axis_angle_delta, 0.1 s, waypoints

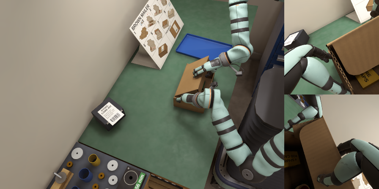R 411 -12 141, 43 2 -90, 74 57 36, 47, tips 14 12 105, 17 75 105, 3 69 105. L 429 112 84, 2 -35 -94, -100 -9 1, 77, tips 14 6 105, 18 -83 106, 3 -85 105. Base. Camera 273 698 996, 34 -49 -81, -90 -41 -13

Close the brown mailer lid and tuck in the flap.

right position: -0.7 0.0 -2.7; rotation: 0.28 -0.79 -0.55 6.9; thumb: -0.2 0.0 0.0; index: 0.1 -0.2 0.0; middle: 0.0 0.0 0.0
left position: 0.0 -0.1 -0.9; rotation: 0.47 -0.26 -0.84 0.4; gripper: 7.9; thumb: -0.2 0.0 0.0; index: 0.0 -0.2 -0.1; middle: 0.0 0.0 0.0
base: 0.0 -0.1 0.0
